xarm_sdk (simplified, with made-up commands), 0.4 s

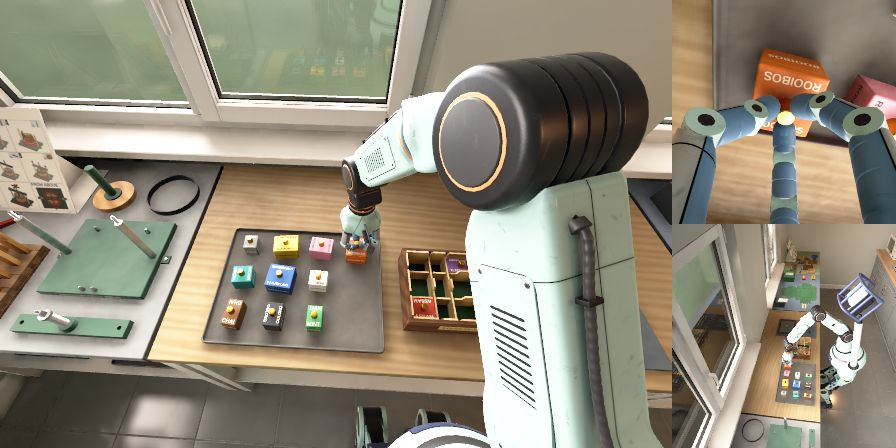R 450 178 66, 0 0 -100, 31 95 0, 11, tips 0 -12 147, 12 7 147, -12 7 147. Base. Head 3 54. Camera 46 214 709, 58 3 -81, 5 -100 0
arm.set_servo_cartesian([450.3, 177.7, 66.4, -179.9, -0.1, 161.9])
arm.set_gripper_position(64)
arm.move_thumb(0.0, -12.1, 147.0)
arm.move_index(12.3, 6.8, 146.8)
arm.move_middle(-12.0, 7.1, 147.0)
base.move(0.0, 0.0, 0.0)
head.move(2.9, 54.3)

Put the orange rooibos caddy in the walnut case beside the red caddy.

arm.set_servo_cartesian([441.5, 164.5, 114.3, -179.9, -0.1, 162.2])
arm.set_gripper_position(135)
arm.move_thumb(0.0, 14.4, 128.7)
arm.move_index(-18.8, -11.1, 119.6)
arm.move_middle(19.1, -11.3, 119.7)
